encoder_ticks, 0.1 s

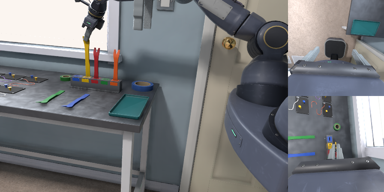R joints 2 60 -14 33 -26 55 -7, 766 -387 243, 46 -32 -83, 0 -93 37, 3. L joints -38 29 -4 83 -15 80 39, 434 13 329, 0 0 -100, 0 -100 0, 110. Torso joints 506. Camera 325 588 344, 15 -93 -33, -98 -18 7
2069,2726,1890,2420,1753,2676,1963,3,1612,2383,2000,2990,1881,2955,2487,110,506

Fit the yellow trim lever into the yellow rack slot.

2089,2758,1900,2351,1761,2698,1938,0,1612,2382,2000,2990,1881,2955,2487,110,506
